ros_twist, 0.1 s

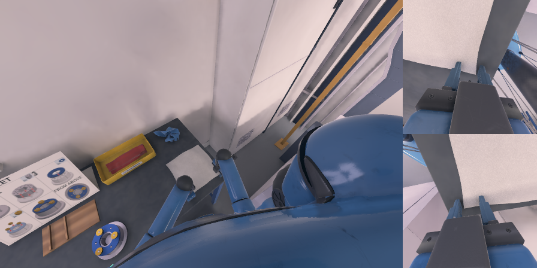R 366 -257 13, 3 1 -100, 96 26 3, 43. L 310 -33 13, 3 1 -100, -97 -25 -3, 41. Base. Camera 94 -27 888, 54 -22 -81, -38 -92 0

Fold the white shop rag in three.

right_twist: {linear: {x: 0.015, y: 0.006, z: 0.000}, angular: {x: 0.00, y: 0.00, z: 0.00}}
right_gripper: {position: 0.034}
left_twist: {linear: {x: 0.014, y: 0.006, z: 0.000}, angular: {x: 0.00, y: 0.00, z: 0.00}}
left_gripper: {position: 0.033}
cmd_vel: {linear: {x: 0.000, y: 0.000}, angular: {z: 0.00}}
